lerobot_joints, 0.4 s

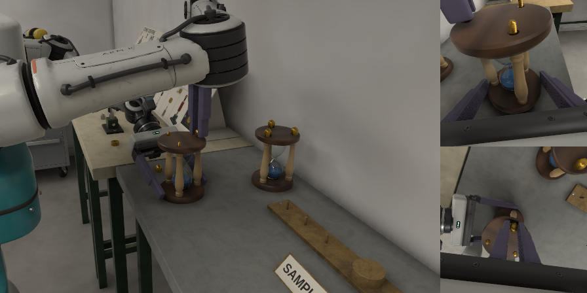R joints 102 12 -88 78 100 -97 -125, 489 -25 155, 0 0 -100, 19 -98 0, 17. L joints 80 43 -108 102 -38 21 -75, 448 -21 19, 7 -86 -50, -100 -8 0, 109. Torso joints 372. Base. Camera 65 -721 453, 53 76 -38, 83 -56 4
{"right_j1.pos": 101.5, "right_j2.pos": 12.4, "right_j3.pos": -88.5, "right_j4.pos": 77.8, "right_j5.pos": 100.3, "right_j6.pos": -96.5, "right_j7.pos": -125.1, "right_grip.pos": 13, "left_j1.pos": 80.3, "left_j2.pos": 42.6, "left_j3.pos": -108.4, "left_j4.pos": 101.6, "left_j5.pos": -38.2, "left_j6.pos": 21.4, "left_j7.pos": -74.8, "left_grip.pos": 85, "t1.pos": 371.6, "forward.pos": 0.0, "left.pos": 0.0, "turn_left.pos": 0.0}

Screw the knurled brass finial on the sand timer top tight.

{"right_j1.pos": 103.6, "right_j2.pos": 12.6, "right_j3.pos": -91.8, "right_j4.pos": 78.2, "right_j5.pos": 103.0, "right_j6.pos": -94.0, "right_j7.pos": -70.5, "right_grip.pos": 0, "left_j1.pos": 80.0, "left_j2.pos": 42.6, "left_j3.pos": -108.2, "left_j4.pos": 101.4, "left_j5.pos": -38.1, "left_j6.pos": 21.5, "left_j7.pos": -75.1, "left_grip.pos": 78, "t1.pos": 372.7, "forward.pos": 0.0, "left.pos": 0.0, "turn_left.pos": 0.0}
